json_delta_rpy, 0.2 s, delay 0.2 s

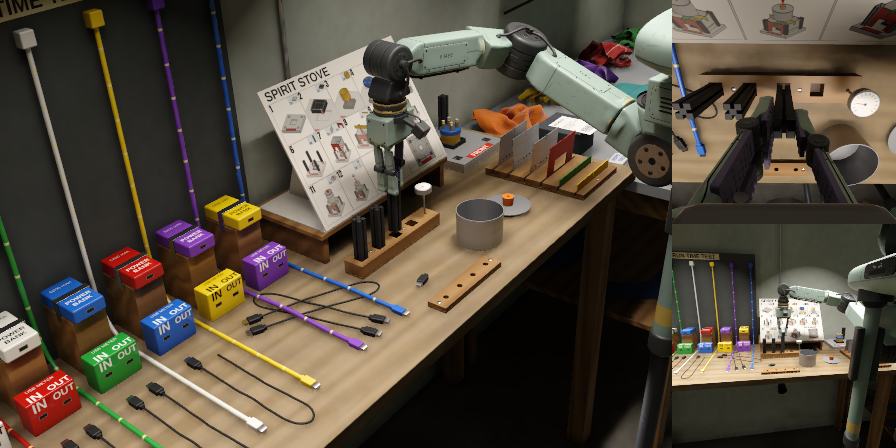R 564 406 1010, 0 0 -100, 18 -98 0, 19. Base. Camera -483 1326 1703, 70 -52 -49, -63 -78 -8

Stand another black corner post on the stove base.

{"arm": {"position": {"x": 12.5, "y": -38.1, "z": 29.6}, "grip": 0.08}}
